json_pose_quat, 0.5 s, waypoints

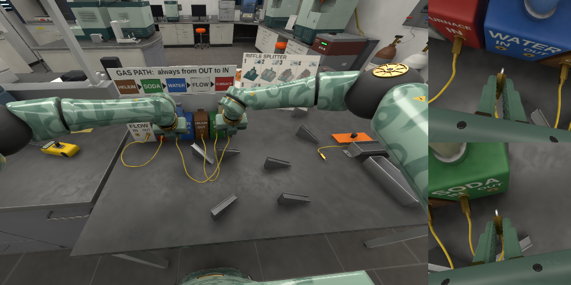R 590 -106 78, 34 -1 -94, 0 -100 1, 11. L 591 114 80, 42 0 -91, 0 -100 1, 11. Base. Camera 142 -7 492, 70 -6 -71, -8 -100 0
{"right": {"position": [0.590, -0.106, 0.078], "rotation": [0.007, 0.985, 0.000, 0.172], "gripper": 0.011}, "left": {"position": [0.591, 0.114, 0.080], "rotation": [0.002, 0.977, 0.003, 0.214], "gripper": 0.011}, "base": [0.000, 0.000, 0.000]}

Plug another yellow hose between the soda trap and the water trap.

{"right": {"position": [0.590, -0.105, 0.072], "rotation": [0.006, 0.985, 0.000, 0.173], "gripper": 0.000}, "left": {"position": [0.592, 0.115, 0.073], "rotation": [0.002, 0.977, 0.003, 0.215], "gripper": 0.000}}
